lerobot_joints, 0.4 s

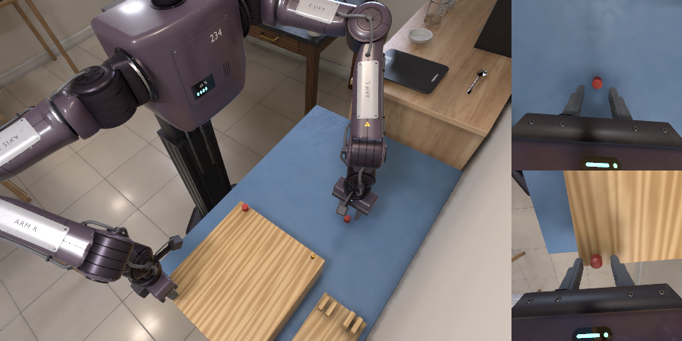R joints 93 100 -120 124 -67 -15 20, 273 -401 115, 0 1 -100, 100 1 0, 45. L joints 86 17 -121 77 -57 3 -117, 505 99 53, 0 0 -100, -100 -1 0, 40. Torso joints 800. Base. Camera 653 -364 901, -45 39 -80, 75 65 -10
{"right_j1.pos": 93.5, "right_j2.pos": 100.5, "right_j3.pos": -120.3, "right_j4.pos": 124.5, "right_j5.pos": -67.3, "right_j6.pos": -15.2, "right_j7.pos": 20.5, "right_grip.pos": 41, "left_j1.pos": 86.1, "left_j2.pos": 17.1, "left_j3.pos": -121.4, "left_j4.pos": 77.2, "left_j5.pos": -57.5, "left_j6.pos": 3.0, "left_j7.pos": -117.4, "left_grip.pos": 36, "t1.pos": 799.6, "forward.pos": 0.0, "left.pos": 0.0, "turn_left.pos": 0.0}

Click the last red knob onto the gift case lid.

{"right_j1.pos": 95.4, "right_j2.pos": 104.0, "right_j3.pos": -113.9, "right_j4.pos": 126.9, "right_j5.pos": -75.3, "right_j6.pos": -11.9, "right_j7.pos": 21.5, "right_grip.pos": 51, "left_j1.pos": 84.3, "left_j2.pos": 16.5, "left_j3.pos": -122.0, "left_j4.pos": 75.3, "left_j5.pos": -55.7, "left_j6.pos": 2.6, "left_j7.pos": -118.3, "left_grip.pos": 30, "t1.pos": 799.6, "forward.pos": -0.1, "left.pos": 0.0, "turn_left.pos": 0.0}
